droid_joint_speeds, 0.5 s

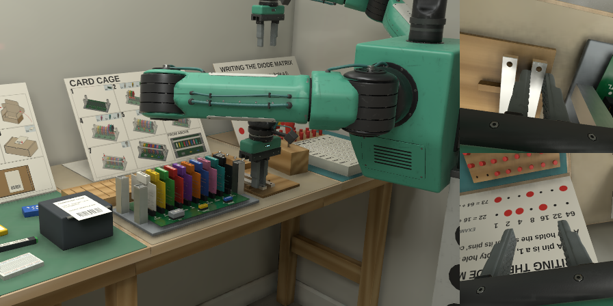R joints 122 41 -112 68 -68 99 -143, 683 -363 347, 0 0 -100, 21 98 0, 50. L joints 89 30 -104 123 -99 78 -97, 423 67 32, 1 0 -100, 20 98 0, 15. Torso joints 569. Base. Camera -333 1298 549, 54 -79 -29, -82 -58 3

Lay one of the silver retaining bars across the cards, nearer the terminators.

[0.01, -0.01, 0.00, -0.01, 0.00, 0.01, -0.01, 0.54, 0.25, 0.04, 0.20, 0.05, 0.37, 0.15, 0.09, 1.00, -0.007, 0.000, 0.000, 0.000]
